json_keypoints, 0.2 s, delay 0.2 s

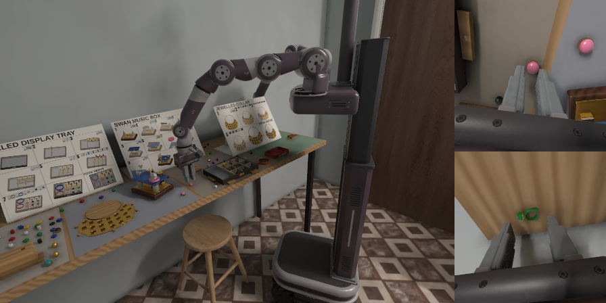R 521 -516 37, 26 -14 -95, 46 89 0, 46. L 524 388 36, -1 -1 -100, 46 89 -1, 18. Base. Camera -18 1133 497, 40 -84 -36, -91 -40 -7
{"right": {"points": [489.4, -499.9, 151.5, 505.9, -545.6, 36.9, 536.4, -486.9, 37.0]}, "left": {"points": [524.5, 389.0, 156.2, 532.6, 404.5, 35.9, 514.9, 370.8, 36.4]}, "base": [0.0, 0.0, 0.000]}

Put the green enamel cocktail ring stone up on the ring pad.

{"right": {"points": [489.7, -501.3, 138.7, 506.3, -547.0, 24.1, 536.7, -488.3, 24.2]}, "left": {"points": [524.5, 389.1, 156.1, 532.7, 404.5, 35.9, 515.0, 370.8, 36.4]}}
